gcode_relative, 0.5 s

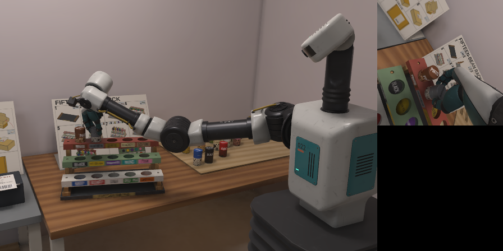R 508 -658 199, -25 -8 -97, 33 -94 -1, 33, tips 15 22 125, 24 70 125, 6 69 126, -10 43 56, -22 42 51. Base. Camera 728 658 612, -40 -87 -28, -91 40 4

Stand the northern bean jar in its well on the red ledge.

G91 G1 X0.2 Y-0.4 Z-0.3 A0.0 B0.0 C0.0 S44.1
M100 (thumb) -0.4 -7.7 0.4
M100 (index) 0.2 7.2 0.3
M100 (middle) 0.0 8.2 0.3
M100 (ring) 0.1 -2.0 5.5
M100 (little) 0.0 -2.1 3.7
